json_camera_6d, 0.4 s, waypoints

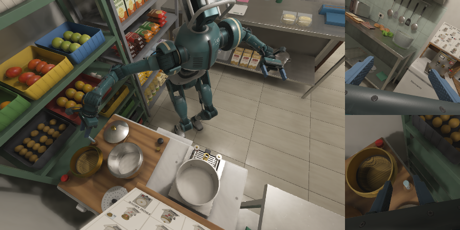R -460 89 804, -45 77 46, -65 -63 42, 42. L 586 -220 875, -3 88 -47, -98 -12 -16, 110. Base. Camera 863, -6 -53 -84
{"right": {"position": [-0.460, 0.089, 0.804], "rotation": [-0.611, 0.109, -0.784, -0.650, -0.633, 0.420], "gripper": 0.042}, "left": {"position": [0.586, -0.220, 0.875], "rotation": [0.194, -0.457, -0.868, -0.980, -0.120, -0.156], "gripper": 0.110}, "base": [0.000, 0.000, 0.000]}

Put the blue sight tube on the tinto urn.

{"right": {"position": [-0.465, 0.091, 0.803], "rotation": [-0.611, 0.102, -0.785, -0.646, -0.638, 0.420], "gripper": 0.042}, "left": {"position": [0.586, -0.220, 0.875], "rotation": [0.194, -0.457, -0.868, -0.980, -0.120, -0.157], "gripper": 0.110}, "base": [0.000, 0.000, 0.000]}
